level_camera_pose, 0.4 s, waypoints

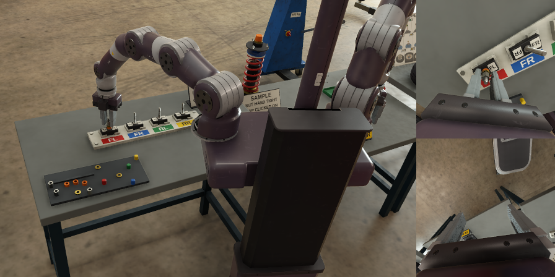R 606 784 1208, 0 100 0, -99 0 -12, 94. L -291 944 1304, 0 100 0, 97 0 -24, 24. Base. Camera 1013, 6 60 80, 100 -9 0
R651696552500600500401500488094 L427736576500600500597500476024 B500500500

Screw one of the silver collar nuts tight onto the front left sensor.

L427736576500600500600500495013
